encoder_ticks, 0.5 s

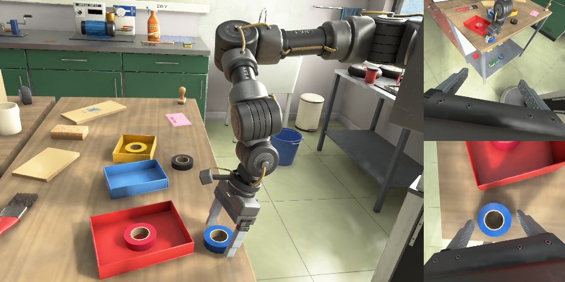R joints 85 41 -111 102 -64 -26 -9, 547 -326 20, 29 -11 -95, -37 -93 0, 93. L joints 74 46 -64 130 -58 0 -95, 443 82 252, 12 -76 -64, -99 -9 -8, 110. Torso joints 841. Camera 977 34 535, -65 -62 -45, -71 70 7
3019,2515,782,3207,1321,1752,1941,93,2895,2569,1319,3528,1389,2051,971,110,841

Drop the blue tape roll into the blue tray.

3016,2513,782,3204,1322,1751,1943,55,2895,2569,1319,3527,1389,2051,971,110,841
